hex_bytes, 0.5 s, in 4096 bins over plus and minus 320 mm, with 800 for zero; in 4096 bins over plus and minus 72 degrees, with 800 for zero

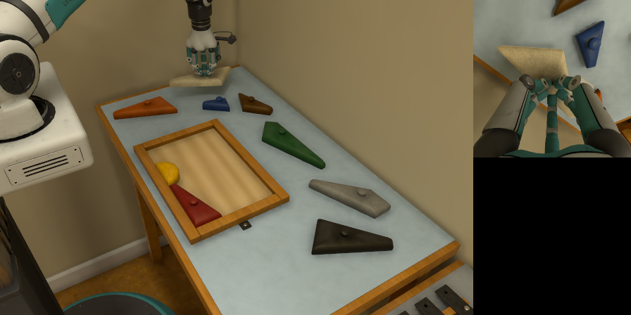R -117 675 1250, 0 100 0, -92 0 -39, 14, tips 0 -16 146, 16 -4 146, 8 12 146, -8 12 146, -14 -4 146. Base. Camera 763, -1 65 76, 100 2 0

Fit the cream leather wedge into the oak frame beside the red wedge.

AF98DB7C68087FD929E9C8008008007FA7FB8008067FA800800800800800800800800800800
